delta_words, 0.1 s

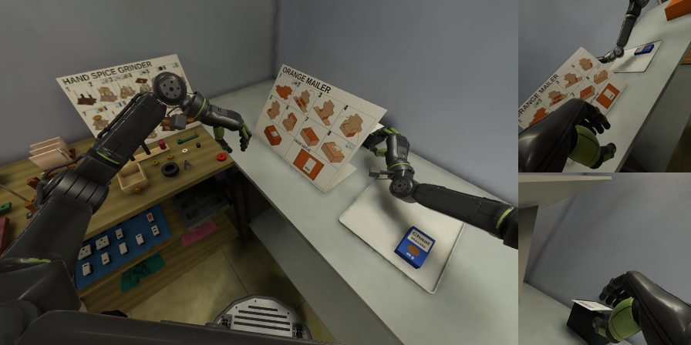R 423 434 536, -8 47 88, 29 -83 47, 29, tips 15 25 124, 21 69 125, 4 69 125, -12 70 122, -27 72 109. L -69 367 420, 14 99 2, -98 14 -17, 24, tips 15 -27 124, 21 -66 126, 4 -66 125, -13 -67 121, -28 -69 109. Base. Head 6 49. Camera 1348, 0 75 66, 100 0 0

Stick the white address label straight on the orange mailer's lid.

R away 2 tipaway 0 open 1t500500501i500499500m500501499r500500500 L right 0 open 1t500501501i500500500m500500500r500500500l500500500 B500500500
